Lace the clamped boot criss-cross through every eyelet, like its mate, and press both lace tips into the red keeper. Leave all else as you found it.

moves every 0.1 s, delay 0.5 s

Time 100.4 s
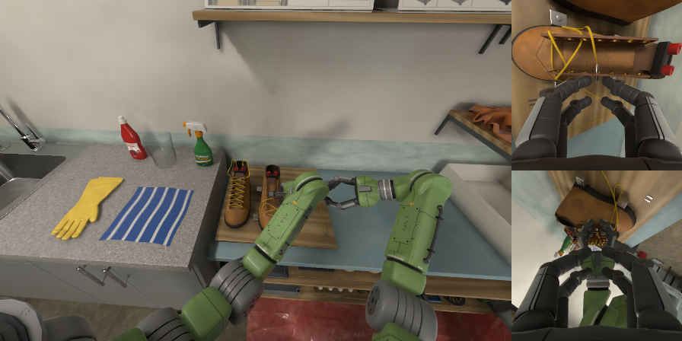C542 R556621353421550535499556417013t518485646i518515646m482515647r482485646e569620270 L526649371488582556501444583014t518515647i518485646m482485647r482515647e486623282

hold
hold
hold
hold
hold
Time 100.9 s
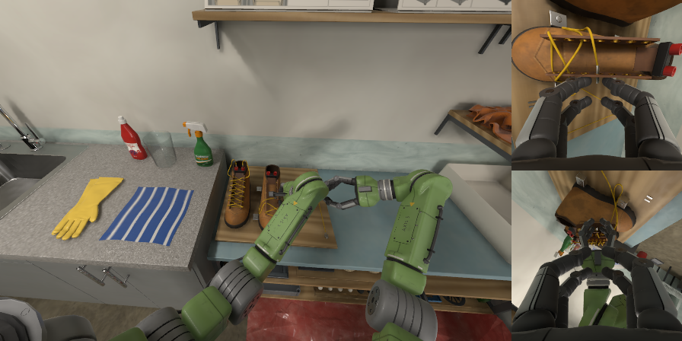C542 R556621353421550535499556417013t518485646i518515646m482515647r482485646e569620270 L526649371487582556502444583014t518515647i518485646m482485647r482515647e486623282

hold
hold
hold
hold
L501501500
hold
L501501500
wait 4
Lt500497500i500502500m500503500r500497500
Lt500495500i500504500m500505500r500494500
Lt500495500m500505500
Lt500495500i500504500m500506500r500494500
Lt500495500i500505500m500506500r500494500
Lt500495500m500506500
Lt500499499i500501499m500502499r500498499
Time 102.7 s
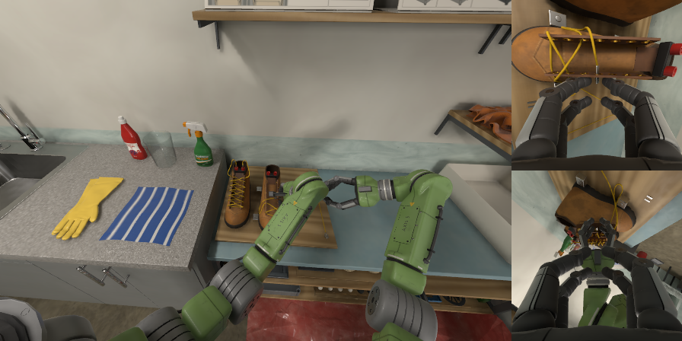C542 R556621353421550535499556417013t518485646i518515646m482515647r482485646e569620270 L526649371487582556502444583012t518514647i518485646m482486647r482514647e486623282

Lt500496498i500506497m500506497r500493497
L502500499t500493496i500511495m500510494r500490494
L504499499501501498500i500510496r500490495
L507498498501503496500t500494497i500508497m500508496r500491496
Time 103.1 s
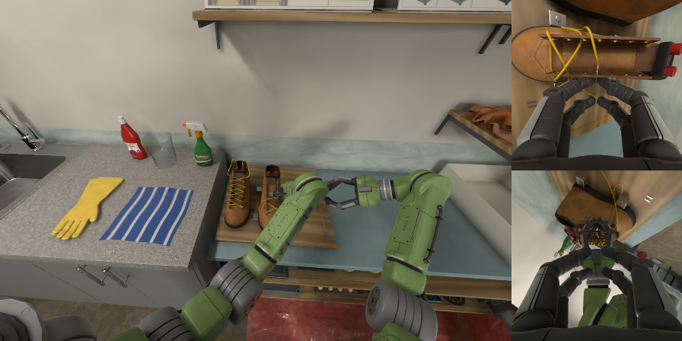C542 R556621353421550535499556417013t518485646i518515646m482515647r482485646e569620270 L526649371487582556502444583003t518508647i518489647m482492647r482507647e486623282

L507498498500503495500t500496498i500505498m500505498r500495498
L507498498500503495500t500497499i500504499
L507498498500503496500
L505498497500503496500m500505498
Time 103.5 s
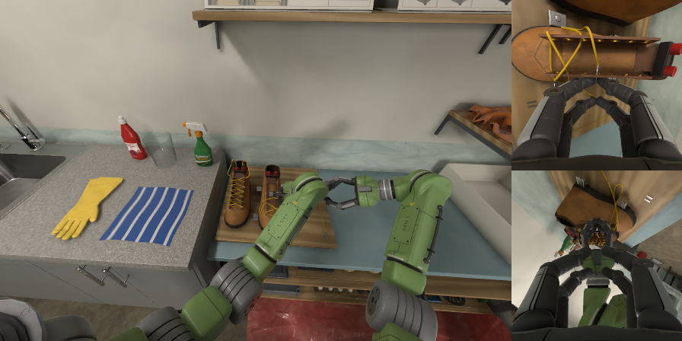C542 R556621353421550535499556417013t518485646i518515646m482515647r482485646e569620270 L527649371489582556502444583001t518507646i518490646m482494646r482506646e486623282

L504497497499503495500
L503495496498502493500
L502490494496502490500
L500487492495502487500
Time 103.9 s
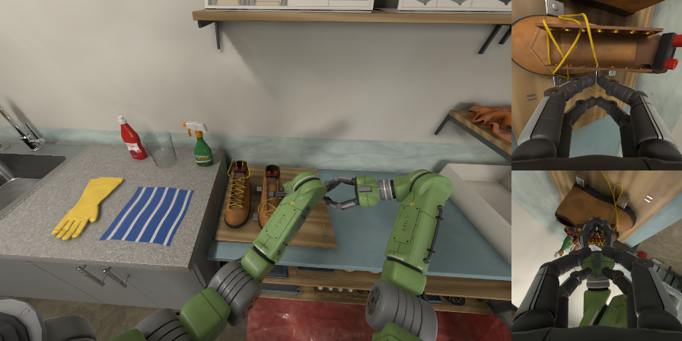C542 R556621353421550535499556417013t518485646i518515646m482515647r482485646e569620270 L529648371496582556502444583002t518508646i518490646m482494646r482506646e485624282

L498485491494501484500
L498484491493501483500t500496498i500506497m500506497
L497484492492502483500t500495498i500508497m500507497r500493497
R501500499499500501500 L497486493492502483500t500494498m500508497r500492497
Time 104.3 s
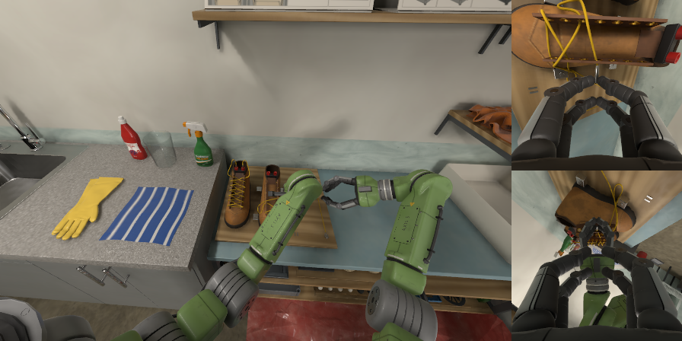C542 R556621353421550535499556417013t518485646i518515646m482515647r482485646e569620270 L531646370505584554499445584002t518508647i518490647m482494646r482506646e482625281

R498496501495500505500 L496487495492502482500t500494497i500509496m500509496r500491496
R495493503490500509500e501487509 L495487496492502482500t500493497i500510496m500510496r500490496e488501503
R493491505488499512500 L494487497492502482500
R493491505487499513500 L493488497493502483500
